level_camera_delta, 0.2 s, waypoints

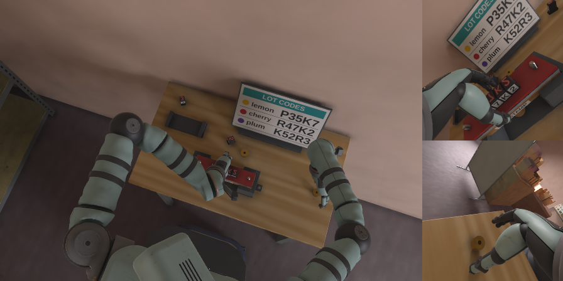R 353 1358 231, -1 100 0, 20 0 -98, 81, tips 13 -8 103, 19 88 105, 5 89 105. L 28 1306 294, 2 100 -1, -31 -1 -95, 57, tips 12 -4 105, 21 -74 106, 6 -74 105. Base. Camera 2256, -1 96 29, 100 1 0

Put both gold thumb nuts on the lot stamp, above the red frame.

R500500500500500500477t500516501i501486501m500487500 L501486502t500500500i500500500m500500500 B500500500
